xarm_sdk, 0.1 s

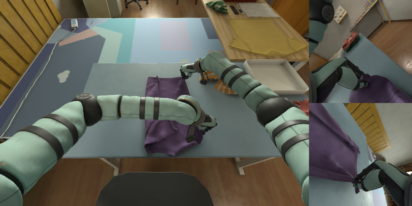R 654 -162 825, 22 -5 -97, 47 88 6, 0, tips 13 32 105, 18 42 105, 3 37 104. L 348 -203 837, 1 -7 -100, -17 98 -7, 0, tips 12 -28 105, 18 -41 105, 3 -40 106. Base. Head 0 50. Camera 127 -2 1370, 55 0 -83, 0 -100 0
right.set_servo_cartesian([653.9, -162.5, 825.0, 176.4, 12.7, 151.3])
right.set_gripper_position(0)
right.move_thumb(13.1, 32.4, 105.0)
right.move_index(17.8, 42.0, 105.5)
right.move_middle(2.6, 37.4, 103.7)
left.set_servo_cartesian([347.7, -203.4, 837.5, -176.1, 0.2, -170.4])
left.set_gripper_position(0)
left.move_thumb(12.1, -27.8, 105.0)
left.move_index(17.8, -40.5, 105.0)
left.move_middle(3.1, -40.2, 105.9)
base.move(0.0, 0.0, 0.0)
head.move(0.1, 50.1)

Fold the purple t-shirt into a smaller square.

right.set_servo_cartesian([654.5, -152.1, 834.3, 176.2, 13.0, 151.2])
right.move_thumb(17.0, 63.5, 88.5)
right.move_index(15.3, 20.5, 93.6)
right.move_middle(4.0, 30.3, 99.0)
left.set_servo_cartesian([347.5, -185.1, 853.3, -173.0, -0.1, -173.0])
left.move_thumb(16.3, -60.4, 89.1)
left.move_index(15.1, -20.7, 94.1)
left.move_middle(4.8, -29.1, 99.0)
base.move(0.0, 0.1, 0.0)
head.move(0.2, 49.9)
